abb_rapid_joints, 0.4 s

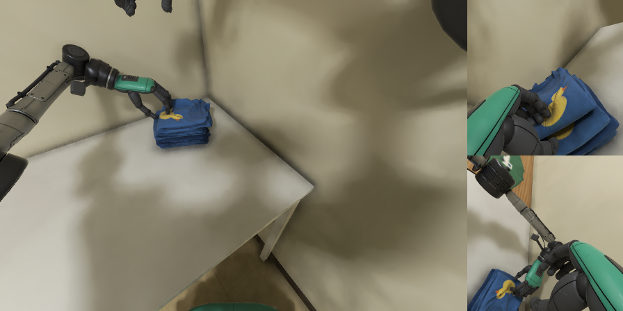R joints 131 0 -83 48 121 -76 -48, 559 139 365, 29 3 -96, -12 99 0, 43, tips 15 18 124, 21 76 126, 4 76 126, -13 76 122, -28 78 110. L joints 85 33 -49 40 109 -85 -77, 670 235 84, 6 -28 -96, -21 93 -29, 31, tips 15 -24 124, 21 -70 125, 4 -69 125, -13 -70 122, -27 -72 110. Torso joints 168. Base. Head 0 34. Camera 185 0 408, 68 0 -74, 0 -100 0
T_ROB_R: MoveAbsJ [130.9,0.1,-82.6,48.4,121.5,-75.8,-47.5], vmax, fine, tool0;
T_ROB_R: g_MoveTo 42.6;
T_ROB_R: Set_thumb [14.9,18.2,124.4];
T_ROB_R: Set_index [21.5,76.0,125.7];
T_ROB_R: Set_middle [3.8,75.6,125.8];
T_ROB_R: Set_ring [-12.7,76.1,121.7];
T_ROB_R: Set_little [-27.8,78.0,109.6];
T_ROB_L: MoveAbsJ [84.7,33.3,-48.7,40.5,109.0,-84.7,-76.7], vmax, fine, tool0;
T_ROB_L: g_MoveTo 30.9;
T_ROB_L: Set_thumb [15.2,-23.8,124.1];
T_ROB_L: Set_index [21.1,-70.0,125.1];
T_ROB_L: Set_middle [3.9,-69.4,125.0];
T_ROB_L: Set_ring [-12.6,-70.1,122.0];
T_ROB_L: Set_little [-27.3,-72.5,109.6];
Set_torso [167.5];
Set_base [0.0,0.0,0.0];
Set_head [0.0,34.5];

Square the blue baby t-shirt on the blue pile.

T_ROB_R: g_MoveTo 43.2;
T_ROB_R: Set_thumb [15.1,18.7,124.4];
T_ROB_R: Set_index [21.6,76.7,125.9];
T_ROB_R: Set_middle [3.8,75.1,126.0];
T_ROB_R: Set_ring [-12.6,76.2,121.7];
T_ROB_R: Set_little [-27.8,78.2,109.5];
T_ROB_L: MoveAbsJ [84.7,33.2,-48.7,40.6,108.9,-84.5,-76.6], vmax, fine, tool0;
T_ROB_L: g_MoveTo 28.1;
T_ROB_L: Set_thumb [15.2,-24.8,124.1];
T_ROB_L: Set_index [21.1,-69.0,125.1];
T_ROB_L: Set_middle [3.9,-67.4,125.0];
T_ROB_L: Set_ring [-12.6,-66.7,122.0];
T_ROB_L: Set_little [-27.3,-71.1,109.6];
Set_base [0.1,0.0,0.0];
